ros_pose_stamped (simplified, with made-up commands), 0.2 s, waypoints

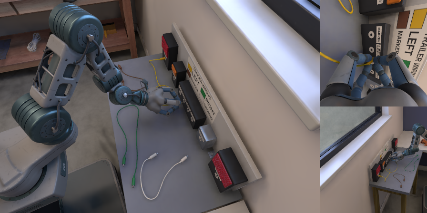R 666 77 880, 85 -13 -50, 25 -75 61, 13, tips 0 -19 157, 11 0 154, 0 13 154, -19 0 156. Base. Camera 410 -312 1556, 23 49 -84, 91 -41 0
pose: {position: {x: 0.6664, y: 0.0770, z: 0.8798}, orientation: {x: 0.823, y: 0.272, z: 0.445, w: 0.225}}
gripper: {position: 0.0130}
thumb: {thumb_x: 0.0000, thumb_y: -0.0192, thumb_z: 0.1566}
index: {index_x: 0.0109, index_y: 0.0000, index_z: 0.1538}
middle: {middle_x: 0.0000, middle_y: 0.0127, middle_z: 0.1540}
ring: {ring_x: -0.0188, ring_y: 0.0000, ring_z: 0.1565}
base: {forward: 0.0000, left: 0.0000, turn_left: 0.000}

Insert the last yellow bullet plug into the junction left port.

pose: {position: {x: 0.6684, y: 0.0807, z: 0.8746}, orientation: {x: 0.824, y: 0.276, z: 0.443, w: 0.220}}
gripper: {position: 0.0000}
thumb: {thumb_x: 0.0000, thumb_y: -0.0144, thumb_z: 0.1543}
index: {index_x: 0.0099, index_y: 0.0000, index_z: 0.1532}
middle: {middle_x: 0.0000, middle_y: 0.0117, middle_z: 0.1534}
ring: {ring_x: -0.0120, ring_y: 0.0000, ring_z: 0.1533}
base: {forward: 0.0001, left: 0.0000, turn_left: 0.000}
